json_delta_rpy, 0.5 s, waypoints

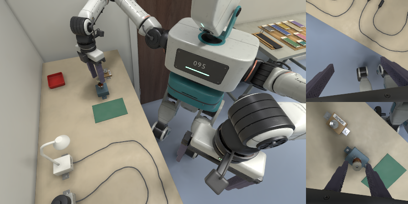R 293 -433 105, 0 0 -100, 12 99 0, 48. L 485 151 215, 0 0 -100, 0 -100 0, 128. Base. Camera 658 76 654, -54 -29 -79, -51 86 4

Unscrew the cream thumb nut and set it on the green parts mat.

{"right": {"position": {"x": -0.4, "y": 0.3, "z": -9.3}, "rotation": {"roll": 0.0, "pitch": -0.1, "yaw": 0.0}, "grip": 0.07}}
